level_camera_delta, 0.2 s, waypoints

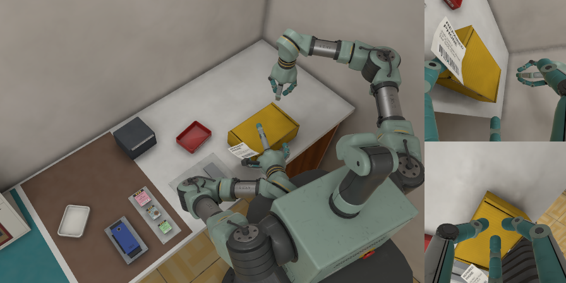R 257 1023 911, 1 100 -1, 65 -1 -76, 23, tips 0 -19 146, 17 10 146, -17 10 146. L 182 1025 684, -9 36 93, -32 -89 31, 135, tips 0 74 147, 69 -40 145, -64 -37 147. Base. Camera 1195, 0 83 56, 100 0 0

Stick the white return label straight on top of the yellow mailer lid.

R439531482501501501493t500503499i496498498m505497498 L519490528505495500499t500501500i497502501m500500500 B500500500
